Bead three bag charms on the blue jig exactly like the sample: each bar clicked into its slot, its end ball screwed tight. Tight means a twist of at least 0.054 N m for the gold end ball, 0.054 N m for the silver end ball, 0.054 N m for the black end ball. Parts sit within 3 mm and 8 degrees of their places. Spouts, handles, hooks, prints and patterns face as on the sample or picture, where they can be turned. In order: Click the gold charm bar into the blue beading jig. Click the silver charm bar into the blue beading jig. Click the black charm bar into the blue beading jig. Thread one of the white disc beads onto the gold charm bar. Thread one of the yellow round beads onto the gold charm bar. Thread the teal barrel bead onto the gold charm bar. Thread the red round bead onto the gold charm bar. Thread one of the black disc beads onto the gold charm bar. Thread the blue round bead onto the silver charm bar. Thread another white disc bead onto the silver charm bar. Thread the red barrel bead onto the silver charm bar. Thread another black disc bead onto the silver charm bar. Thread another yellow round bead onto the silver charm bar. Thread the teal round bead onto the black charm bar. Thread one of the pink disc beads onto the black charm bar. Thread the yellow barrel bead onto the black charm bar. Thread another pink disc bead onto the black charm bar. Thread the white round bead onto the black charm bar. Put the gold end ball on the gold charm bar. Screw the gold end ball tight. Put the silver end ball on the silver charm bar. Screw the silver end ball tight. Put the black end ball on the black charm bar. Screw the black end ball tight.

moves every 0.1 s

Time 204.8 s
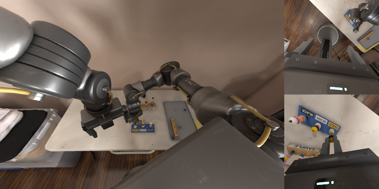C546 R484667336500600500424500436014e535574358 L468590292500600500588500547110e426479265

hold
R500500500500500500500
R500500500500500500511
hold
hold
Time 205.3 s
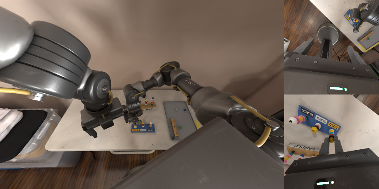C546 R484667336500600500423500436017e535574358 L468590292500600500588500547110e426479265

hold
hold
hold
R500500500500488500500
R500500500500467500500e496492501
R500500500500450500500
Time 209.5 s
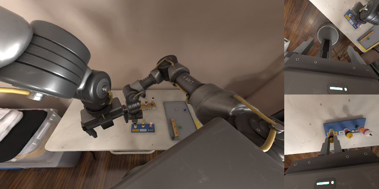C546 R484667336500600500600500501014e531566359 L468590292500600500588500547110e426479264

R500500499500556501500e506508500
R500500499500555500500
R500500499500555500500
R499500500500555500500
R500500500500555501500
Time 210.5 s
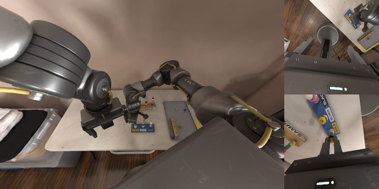C546 R484667336500600500471500404014e534572358 L468590292500600500588500547110e426479265

R499500500500552500500e499498500
R500500500500535500500
R500500500e498494501
Re500497501
hold
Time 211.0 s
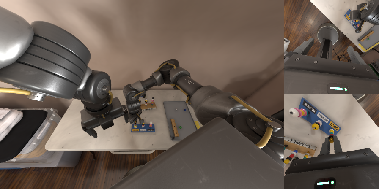C546 R484667336500600500436500423014e534571358 L468590292500600500588500547110e426479265

hold
R500500500500501500512
hold
hold
hold
R500496500
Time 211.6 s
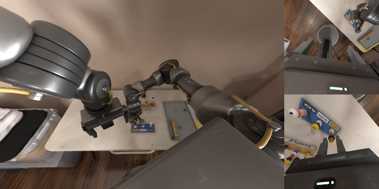C546 R484667336500600500436500423026e533571358 L468590292500600500588500547110e426479265

R501488500
R505482502500496500500
R512480506500491500500
R521487510500485500500
R528496514500482500500
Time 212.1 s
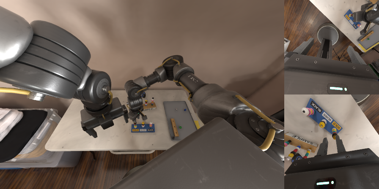C546 R488660338500600500444500417026e539566360 L468590292500600500588500547110e426479265

R532505515500480500500
R533507515500479500500
R532508515500479500500e532498501
R532508515500479500500e532497500
R531509515500479500500e532498499
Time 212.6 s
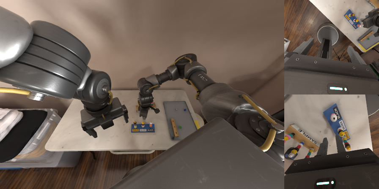C546 R504663346500600500476500403026e555565361 L468590292500600500588500547110e426479265

R532509515500479500500e532498498
R533509516500479500500e532498497
R532509516500480500500
R532509515500479500500
R531509515500479500500
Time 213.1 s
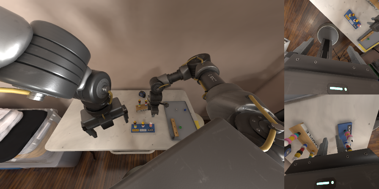C546 R520667353500600500512500401026e570564360 L468590292500600500588500547110e426479265

R531509515501479500500
R531509515501480500500
R532509515500479500500
R532509515500479500500
R531509515500479500500
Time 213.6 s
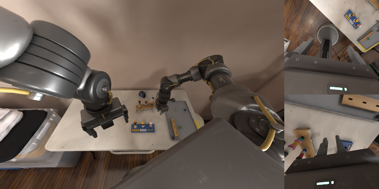C546 R534672360500600500542500409026e583565356 L468590292500600500588500547110e426479265

R531509515500479500500e517496494
R531509515500479500500e517499493
R531509516501479500500e521505490
R532510515501479500500
R533509515501479500500
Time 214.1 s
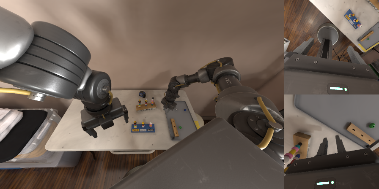C546 R549676368500600500571500430026e593566352 L468591292500600500588500547110e426479265

R532509515500479500500
R531509516500479500500
R531509516500479500500e513505492
R531509516501479500500
R532509515501479500500
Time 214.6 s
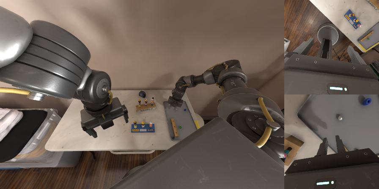C546 R565681375500600500591500459026e599567349 L468590292500600500588500547110e426479265

R531509515500479500500
R528508513500482500500e505507496
R521506510500486500500
R514504506501491500500
R506501503
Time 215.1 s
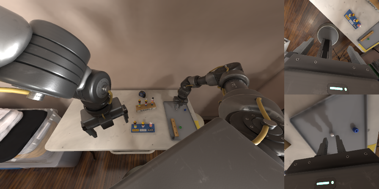C546 R578685382499600500599501489026e601569347 L468590292500600500588500547110e426479264

hold
R500499500500500499500
R499500500
hold
R500501500
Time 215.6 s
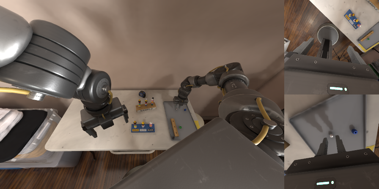C546 R579685382500600500600500490026e601569347 L468590292500600500588500547110e426479265

R500509500
R500517500
R499521500
R499519500
R499511500
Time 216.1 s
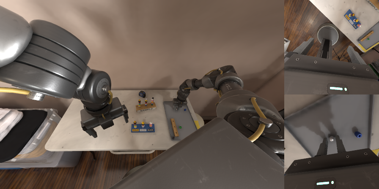C546 R579692382500600500600500490026e598574348 L468590292500600500588500547110e426479264

R500504500
hold
R500500499500500500474
hold
hold
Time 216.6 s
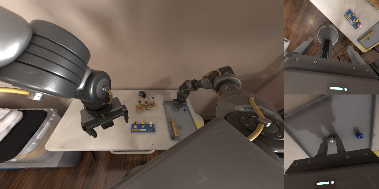C546 R579693382500600500600500490018e597575348 L468590292500600500588500547110e426479265

hold
hold
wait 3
R500492500
R499482499
R496470497500497500500
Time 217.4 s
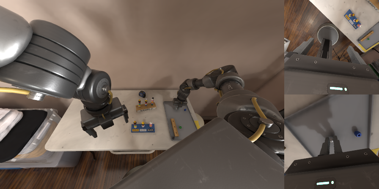C546 R579689382500600500600500490014e599573347 L468590292500600500588500547110e426479264

R489463494500494500500
R476465487500489500500
R464473479500484500500
R455481474499481500500e491490507
R452484472499480500500e485492510
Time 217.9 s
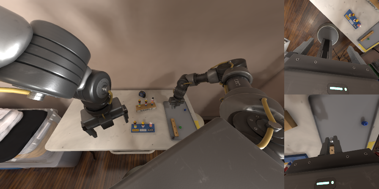C546 R566676375500600500599500510014e602564348 L468590292500600500588500547110e426479265

R451486472500480500500e481492512
R451487471500480500500
R451487472500481500500
R451487472499481500500
R450486472499480500500
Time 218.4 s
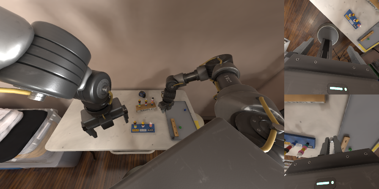C546 R540669360500600500589500546014e590562354 L468590292500600500588500547110e426479265

R451486472499480500500
R450487471500480500500e454496515
R450488470500480500500e449495514
R450491471500480500500e444498511
R451494472500481500500e445500508
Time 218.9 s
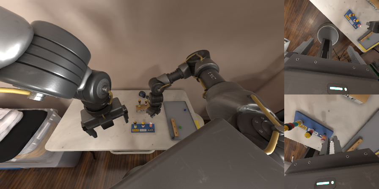C546 R515663346500600500568500573014e567561361 L468590292500600500588500547110e426479265

R453497473500482500500
R459500476500484500500
R469501482499488500500
R481501488499492501500
R491500494
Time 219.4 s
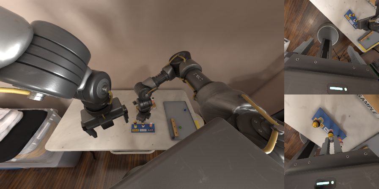C546 R500663337500600500552500585014e546562362 L468590292500600500588500547110e426479265

R497500498
hold
hold
hold
R500501500
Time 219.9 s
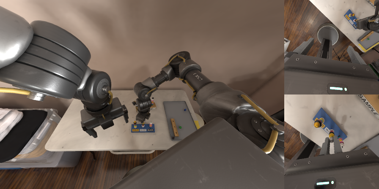C546 R499663336500600500551501586014e545563361 L468590292500600500588500547110e426479265

R500503500
R500505500
R500506500
R500507499
R500507499
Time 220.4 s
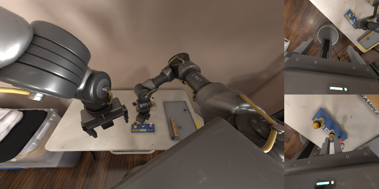C546 R499666336500600499551501586014e545565361 L468590292500600500588500547110e426479265

R500505500
R500500500
hold
hold
hold
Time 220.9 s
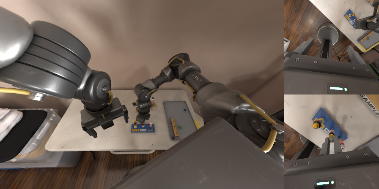C546 R499666336500600500551501586014e545565361 L468590292500600500588500547110e426479265

hold
hold
R500500500500522500500
R500500500500544499500
R500500500500557500500
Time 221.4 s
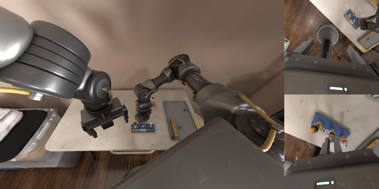C546 R499666336500600500573500569014e546566361 L468590292500600500588500547110e426479265

R500500500500557500500e502505499
R500500500500557500500
R500500500500558500500
R500500500500559500500
R500500500500557500500
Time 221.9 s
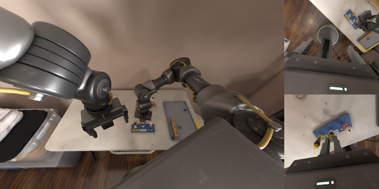C546 R499666336500600500595500469014e548570361 L468591292500600500588500547110e426479265

R500500500500557500500e502506499
R500500500500558500500
R500500500500559500500
R500500500500559500500e498499500
R500500500500558500500e496494501
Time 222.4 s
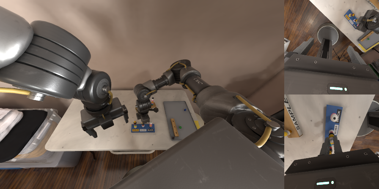C546 R499666336500600500527500404014e548572360 L468590292500600500588500547110e426479265

R500500500500558500500
R500500500500558500500e502502500
R500500500500558500500
R500500500500558501500
R500500500500555501500
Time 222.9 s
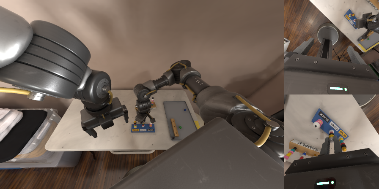C546 R499666336500600500442500418014e549573360 L468590292500600500588500547110e426479265

R500500500500537500500
hold
R500500500500503500500
hold
hold
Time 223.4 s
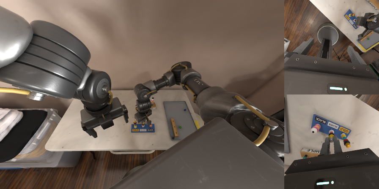C546 R499666336500600500419500441014e550574360 L468590292500600500588500547110e426479265

R500500500500500500511
hold
hold
hold
R500500500500488500500e497495501
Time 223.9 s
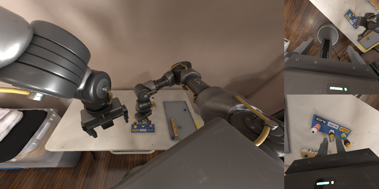C546 R499666336500600500419500441025e550574360 L468590292500600500588500547110e426479265

R500500500500467500500
R500500500500450500500
R500500499500443500500
R500500499500442500500e496493501
R500499500500442500500
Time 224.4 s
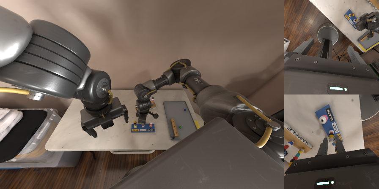C546 R499666336500600500482500402025e548571360 L468590292500600500588500547110e426479265

R500499500500442500500
R500500500500442500500
R500500500500441500500e495492501
R500500500501443500500
R500500500501442500500
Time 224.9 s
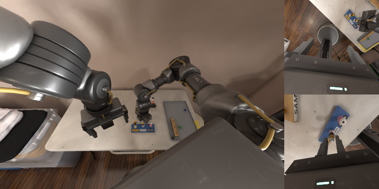C546 R499666336500600500578500437025e546568361 L468590292500600500588500547110e426479265

R500500499500442500500
R500499500500441500500e496491501
R500500500500442500500
R500500500500442500500
R500500500500442500500
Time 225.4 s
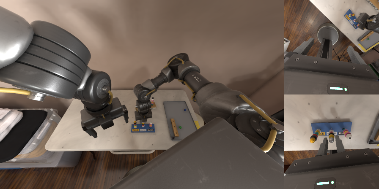C546 R499666336500600500595500530025e545565361 L468590292500600500588500547110e426479265

R500499500500442500500e495490501
R500500500500442500500
R500500500500442500500
R500500500500442500500
R500500500500443500500
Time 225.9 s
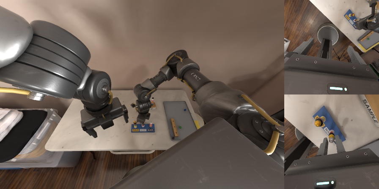C546 R499666336500600500528500596025e542561361 L468590292500600500588500547110e426479265

R500500500500442500500e493490500
R500499500500441500500e497495500
R500499500500442500500e502502500
R500500499500443500500
R500500500500443500500
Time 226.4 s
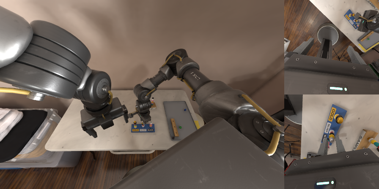C546 R499666336500600500436500577025e542560361 L468590292500600500588500547110e426479265

R500500500500442500500
R500500500500441500500e502502500
R500500500500453500500
R500500500500474500500
R500500500
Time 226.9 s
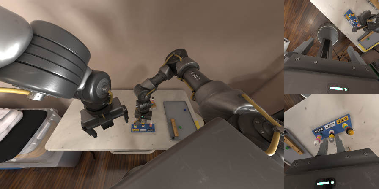C546 R499666336500600500401500515025e541560361 L468590292500600500588500547110e426479265

hold
hold
R500500499500501500475
hold
R500500500
hold
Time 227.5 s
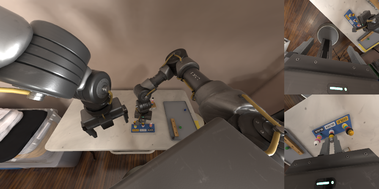C546 R499666336500600500401500516014e541560361 L468590292500600500588500547110e426479265

hold
hold
R500500500500511500500
R500500500500532500500
R500500500500550500500
R500500500500557500500
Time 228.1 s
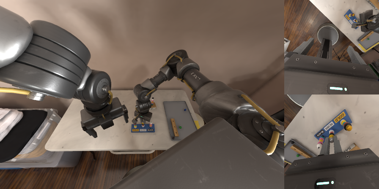C546 R499666336500600500409500542014e543562361 L468590292500600500588500547110e426479265

R500500500500557500500
R500500500500558500500e505506500
R500500500500557500500
R500500500500558500500
R500500500500559500500
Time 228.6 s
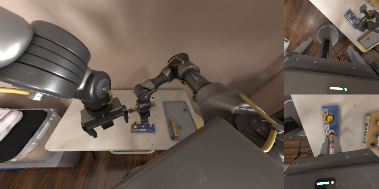C546 R499666336500600500482500598014e545565361 L468590292500600500588500547110e426479265

R500500500500559500500e502505499
R500500500500558500500
R500500500500557500500
R500500500500558500500
R500500500500558500500
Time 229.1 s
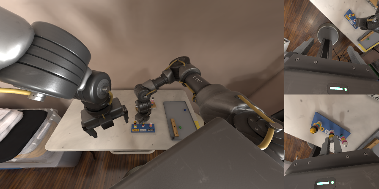C546 R499666336500600500579500562014e547569361 L468591292500600500588500547110e426479265

R500500500500558500500e502505499
R500500500500557500500
R500500500500558500500
R500500500500558500500
R500500500500558500500e500504499
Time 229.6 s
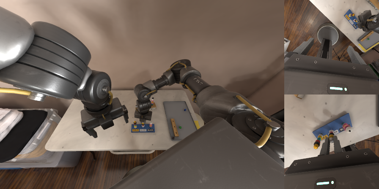C546 R499666336500600500595500469014e549572360 L468591292500600500588500547110e426479265

R500500500500558500500e497495501
R500500500500557500500
R500500500500558500500e499499500
R500500500500558500500
R500500500500558500500e500500500
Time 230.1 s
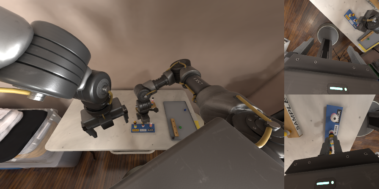C546 R499666336500600500527500404014e548572360 L468590292500600500588500547110e426479265

R500500500500558500500e498496501
R500500500500557500500
R500500500500558500500
R500500500500558500500e503505499
R500500500500547500500
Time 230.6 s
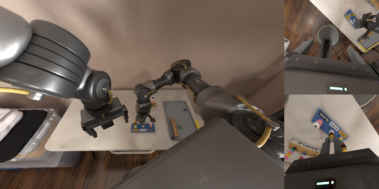C546 R499666336500600500443500418014e549572360 L468590292500600500588500547110e426479265

R500500500500525500500
R500500500500508500500
hold
hold
R500500500500500500511
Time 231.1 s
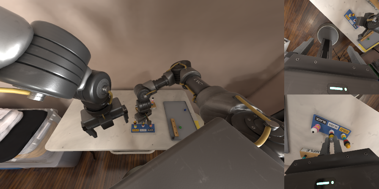C546 R499666336500600500420500440014e549573360 L468590292500600500588500547110e426479265

hold
hold
hold
R500500500501496500500
R500500500501478500500
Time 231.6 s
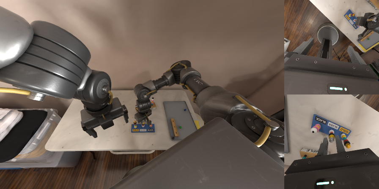C546 R499666336500600500421500439025e549573360 L468590292500600500588500547110e426479265

R500500500500458500500
R500500500500445500500e496493501
R500500500500442500500
R499499500500442500500
R500499499500442500500
